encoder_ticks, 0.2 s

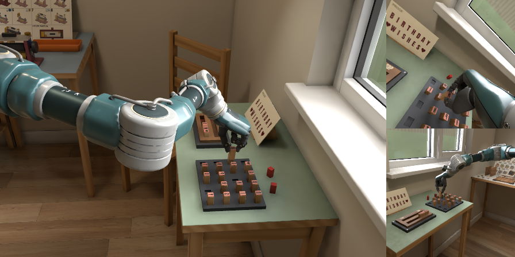R joints 72 70 -84 101 45 -71 81, 561 -391 98, 0 1 -100, 77 -64 0, 3, tips 15 34 124, 16 60 126, 6 44 66, -10 41 58, -21 41 53. Torso joints 670. Base. Camera -125 -894 687, 61 59 -53, 71 -71 3
2869,2844,1091,3194,2557,1243,2967,3,15,34,124,16,60,126,6,44,66,-10,41,58,-21,41,53,670,0,0,2048

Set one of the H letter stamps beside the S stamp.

2876,2751,1103,3166,2544,1181,3000,0,16,42,122,17,52,123,6,44,64,-10,41,57,-21,41,51,670,0,0,2048
